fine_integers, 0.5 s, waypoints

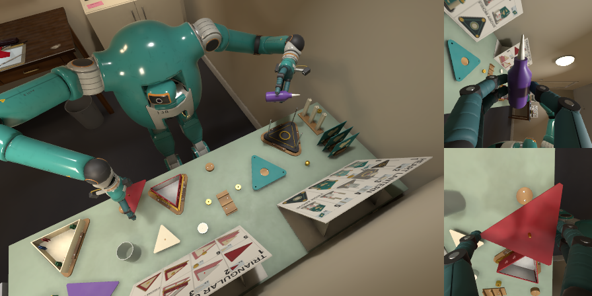R 405 -298 96, 2 0 -100, -99 11 -2, 121, tips 0 -70 145, 12 68 147, -12 68 146. L 398 340 301, 63 -74 -24, 2 -29 96, 31, tips 0 26 145, 12 -22 147, -12 -23 147. Base. Camera 831 -95 886, -49 22 -85, 48 88 -5
40455,-29836,9605,-20886,23306,-164,12109,0,-7022,14524,1151,6802,14655,-1152,6792,14649,39816,33999,30113,17921,4833,6238,3079,0,2558,14521,1152,-2205,14704,-1151,-2258,14698,0,0,0

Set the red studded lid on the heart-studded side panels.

43344,-11233,9931,-21969,22266,-62,10622,0,-6594,14682,1152,6425,14751,-1152,6410,14745,39827,34022,30109,17927,4851,6226,1596,0,1425,14239,1151,-1216,14410,-1151,-1352,14471,23,11,4
